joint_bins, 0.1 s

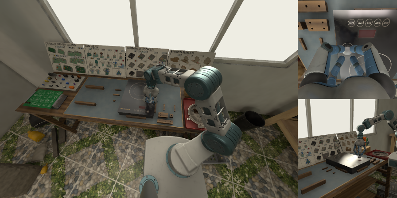R joints 60 -106 37 86 0 57 5, 456 176 115, 0 0 -100, 76 65 0, 29, tips 0 -23 157, 23 0 158, 0 25 157, -24 0 157. Torso joints 579. Base. Head 3 55. Camera 12 167 761, 57 3 -82, 5 -100 0

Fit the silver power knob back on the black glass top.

128 128 128 128 128 128 128 19 128 128 128 128 128 128 128 128 128 128 128 128 128 128 128 128 128 128
